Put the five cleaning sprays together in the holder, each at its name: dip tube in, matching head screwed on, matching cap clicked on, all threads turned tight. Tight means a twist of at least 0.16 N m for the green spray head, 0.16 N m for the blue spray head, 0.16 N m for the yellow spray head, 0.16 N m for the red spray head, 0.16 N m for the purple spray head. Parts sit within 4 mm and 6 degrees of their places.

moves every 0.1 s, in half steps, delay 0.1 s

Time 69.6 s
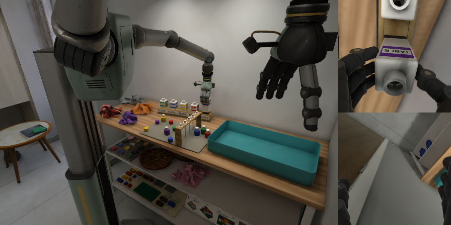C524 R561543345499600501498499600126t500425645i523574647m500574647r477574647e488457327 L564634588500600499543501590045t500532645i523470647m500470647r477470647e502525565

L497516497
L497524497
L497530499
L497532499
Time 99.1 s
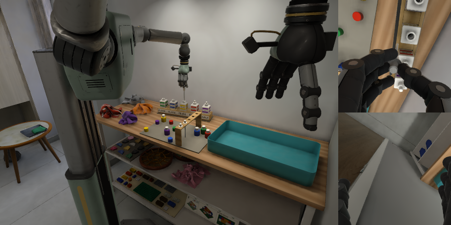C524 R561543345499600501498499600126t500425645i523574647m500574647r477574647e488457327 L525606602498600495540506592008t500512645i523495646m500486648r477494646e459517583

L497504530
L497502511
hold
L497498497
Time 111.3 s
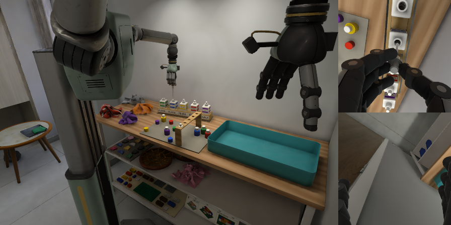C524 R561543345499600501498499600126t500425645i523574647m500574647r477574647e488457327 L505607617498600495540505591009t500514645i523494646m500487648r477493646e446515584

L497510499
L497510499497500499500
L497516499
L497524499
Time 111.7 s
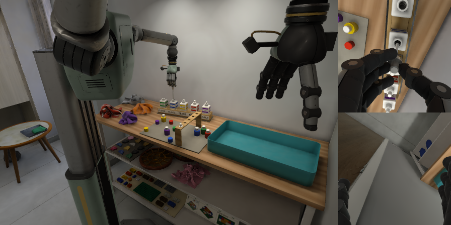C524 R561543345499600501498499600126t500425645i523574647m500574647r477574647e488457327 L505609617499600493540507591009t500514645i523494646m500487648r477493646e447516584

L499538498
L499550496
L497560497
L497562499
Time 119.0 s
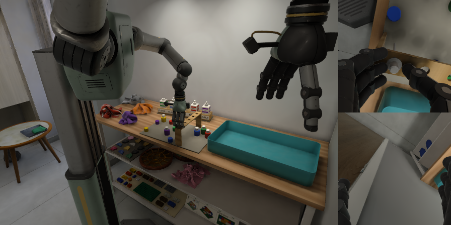C524 R561543344499600501498499600126t500425645i523574647m500574647r477574647e488456327 L513635505501600499540501591017t500518645i523483647m500484647r477484647e490535570

Lt500495500i500505500m500506500r500505500
Lt500495500i500505500m500506500r500505500
Lt500499500i500505500m500506500r500505500
Li500506500m500501499r500505500
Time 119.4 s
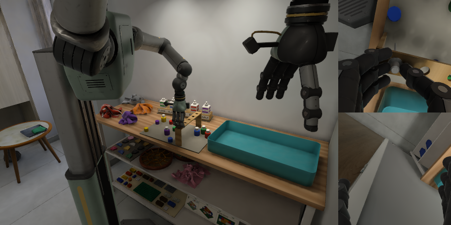C524 R561543344499600501498499600126t500425645i523574647m500574647r477574647e488456327 L513635505501600499540501591010t500515646i523489647m500488648r477489647e490535570

Li500506500r500505500
Lt500496499i500501500m500504499r500501500
Lt500493498i500501499m500506499r500501499
hold
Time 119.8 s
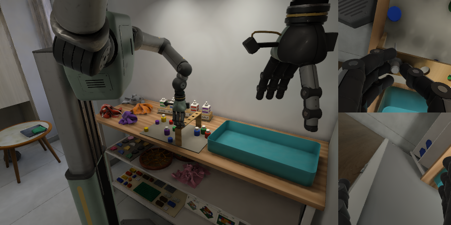C524 R561543344499600501498499600126t500425645i523574647m500574647r477574647e488456327 L513635505501600499540501591010t500515645i523494647m500487647r477493647e490535570

Lt500493498i500501499m500507498r500501499
hold
hold
L498484501
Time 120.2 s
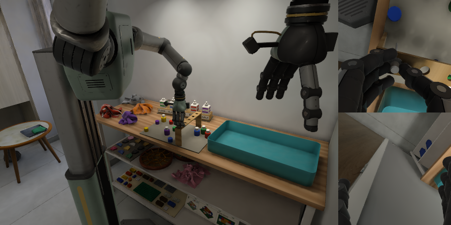C524 R561543344499600501498499600126t500425645i523574647m500574647r477574647e488456327 L513635505501600498540501591009t500514645i523494646m500487648r477494646e490535570

L498462501
L500432500m500509497e509462501
L500412500m500508498e513440502
L497404499t500495498m500509497e508436506
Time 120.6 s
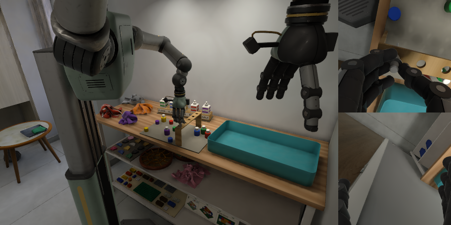C524 R561543344499600501498499600126t500425645i523574647m500574647r477574647e488456327 L514625505501600499540501591008t500513645i523494646m500487648r477494646e491527572

L496410501
L493432517
L491456537
L483476566
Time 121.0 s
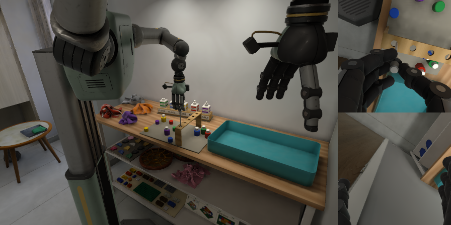C524 R561543344499600501498499600126t500425645i523574647m500574647r477574647e488456327 L513608508501600499541501591008t500513645i523494646m500487648r477494646e485519575

L476488591499500503500
L470494606
L472496610
L472498610500500500500
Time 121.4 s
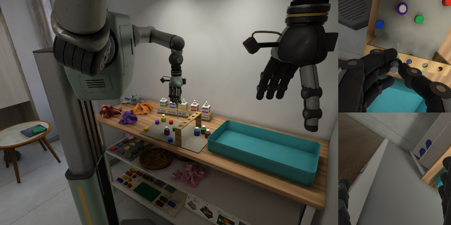C524 R561543345499600501498499600126t500425645i523574647m500574647r477574647e488456327 L508606527500600498540502591008t500513645i523494646m500487648r477494646e459517583

L473498607
L473498607500500500500
L474498609
Re503500503 L473498607500500500500e437474493
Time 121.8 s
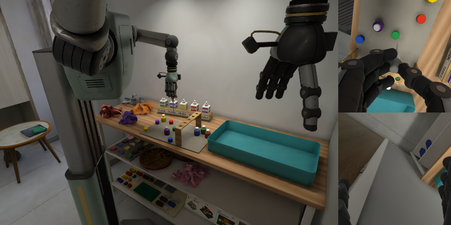C524 R561543344499600501498499600126t500425645i523574647m500574647r477574647e488456327 L502605551500600497540503592008t500513645i523494646m500487648r477494646e437515583

L471498608e453462490
L471498608501500502500e466456492
L474498609e483456493
L475498606500500500500
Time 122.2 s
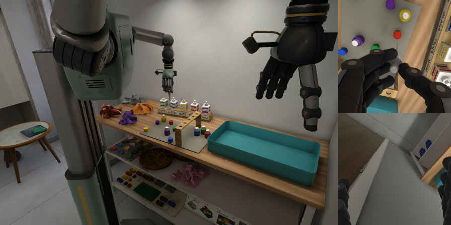C524 R561543345499600501498499600126t500425645i523574647m500574647r477574647e488457328 L497605575499600496540504592008t500513645i523494646m500487648r477494646e429506581

L475498606
L471498608500500500500
L470498606
L470498606500500500500
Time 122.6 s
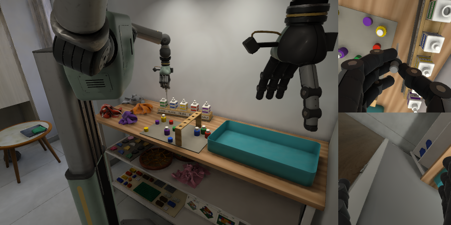C524 R561543345499600501498499600126t500425645i523574647m500574647r477574647e488456327 L491605599499600495540505591008t500513645i523494646m500487648r477494646e428504581

L474498603
L477498593
L479498580501498502500
L484502555
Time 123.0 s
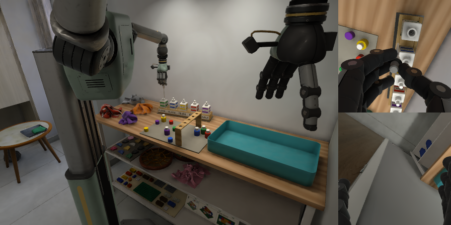C524 R561543345499600501498499600126t500425645i523574647m500574647r477574647e488456327 L486606620499600494540506591008t500513645i523494646m500487648r477494646e434505582

L489506531
L493504513
hold
Lt500496498m500510496
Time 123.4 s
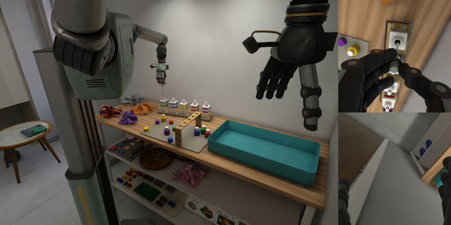C524 R561543345499600501498499600126t500425645i523574647m500574647r477574647e488456327 L485607627498600494539506592008t500513645i523494646m500487648r477494646e437506582

hold
L497498499
hold
L497500499
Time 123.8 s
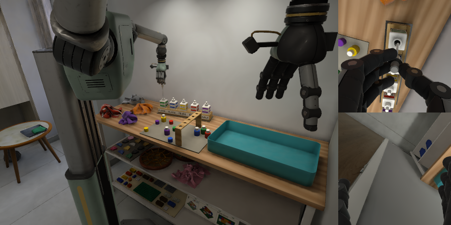C524 R561543345499600501498499600126t500425645i523574647m500574647r477574647e488456327 L484607627498600495539506592009t500514645i523494646m500488648r477494646e437506582

L499504498497500499500
L499508498
L499510498497500499500
L499514498497500499500
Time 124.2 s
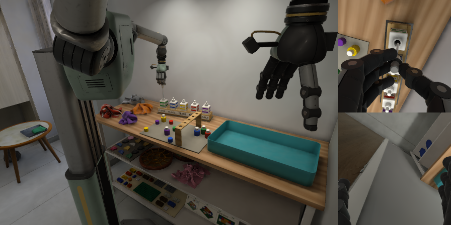C524 R561543345499600501498499600126t500425645i523574647m500574647r477574647e488456327 L485609627499600493539507592009t500514645i523494646m500488648r477494646e438507583

L499520498
L499532496
L499546496
L497556497
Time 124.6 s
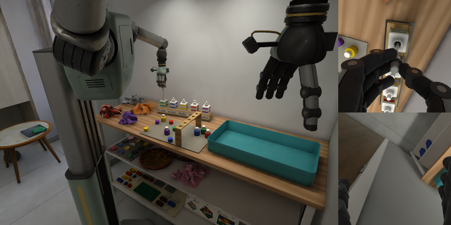C524 R561543345499600501498499600126t500425645i523574647m500574647r477574647e488456327 L485616627499600492539508592009t500514645i523494646m500488648r477494646e441510583

L497562499
L497560499
L499554496
L499542496
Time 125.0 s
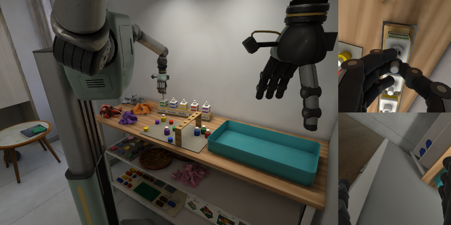C524 R561543345499600501498499600126t500425645i523574647m500574647r477574647e488456327 L485630627499600492539508592009t500514645i523494646m500488648r477494646e446515584

L497530499
L497522499
L499512498
L499506498
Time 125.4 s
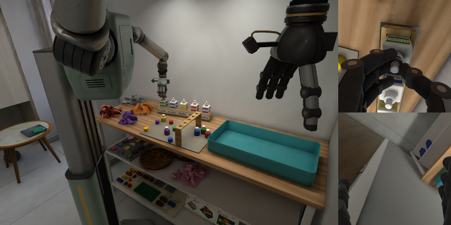C524 R561543345499600501498499600126t500425645i523574647m500574647r477574647e488456327 L485636627499600492539508592009t500514645i523494646m500488648r477494646e448518584

hold
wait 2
L497498497
Lt500496499m500507497
Lt500499500m500502499
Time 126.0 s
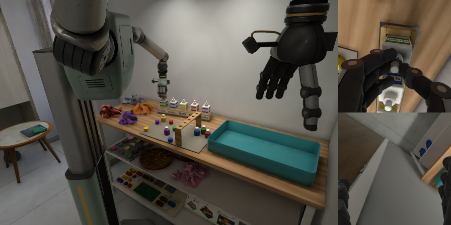C524 R561543345499600501498499600126t500425645i523574647m500574647r477574647e488456327 L485636627499600492539508592009t500514645i523494646m500488648r477494646e449518584

Lt500501500m500499500
Li500499500r500499500
Lt500501500i500498500m500499500r500498500
Lt500501500m500499500
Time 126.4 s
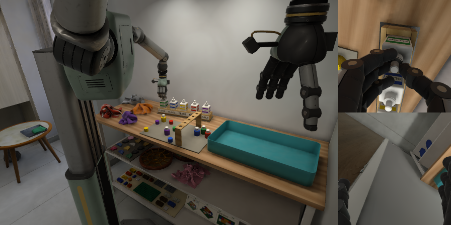C524 R561543345499600501498499600126t500425645i523574647m500574647r477574647e488456327 L485636627499600492539508592011t500515645i523494646m500486648r477494646e449518584

Lt500504500i500496500m500497500r500496500
Lt500507499i500491500m500494499r500491500
Lt500506500i500490501m500495499r500491501
Lt500503500m500497499r500492501
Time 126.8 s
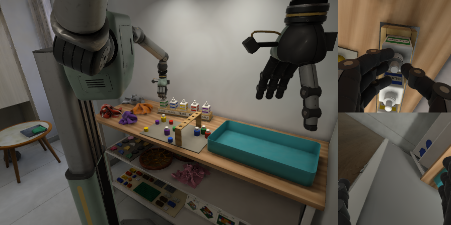C524 R561543345499600501498499600126t500425645i523574647m500574647r477574647e488456327 L485636627499600492539508592021t500520645i523487646m500482647r477486646e449518584

Lt500499500
Lm500501499
L497494499t500499500
L497480499i500499500
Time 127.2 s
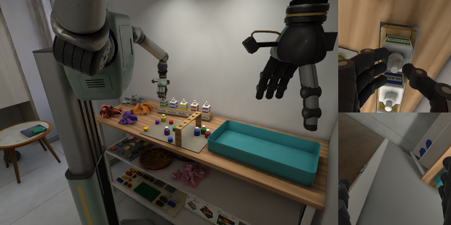C524 R561543345499600501498499600126t500425645i523574647m500574647r477574647e488456327 L485636627499600492539508592021t500520645i523483647m500482647r477482647e449518584

L498468494
L498468480500492500500
L497474463502480499500t500501500i500498500m500498500r500498500
L498482446503470501500t500505500i500495500m500495501r500495500e461482497
